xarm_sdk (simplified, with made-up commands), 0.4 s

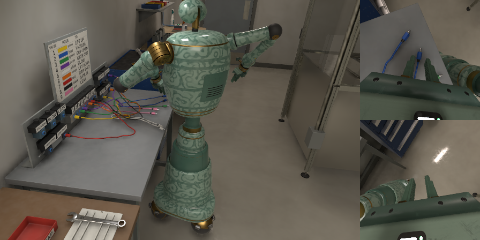R 106 -483 152, 49 0 -87, 1 -100 0, 26. L 336 3 77, 7 -47 -88, -99 -15 0, 26. Base. Camera -1145 1042 827, 68 -56 -47, -61 -79 5
right.set_servo_cartesian([105.6, -483.1, 152.4, 179.9, -29.5, 0.5])
right.set_gripper_position(197)
left.set_servo_cartesian([336.3, 2.9, 76.6, 179.9, -28.5, -81.4])
left.set_gripper_position(197)
base.move(0.0, 0.0, 0.0)

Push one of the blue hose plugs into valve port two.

right.set_servo_cartesian([105.4, -482.3, 152.7, 179.9, -29.5, 0.5])
left.set_servo_cartesian([334.5, -2.2, 59.9, 179.8, -28.6, -80.8])
base.move(-0.1, -0.1, 0.0)
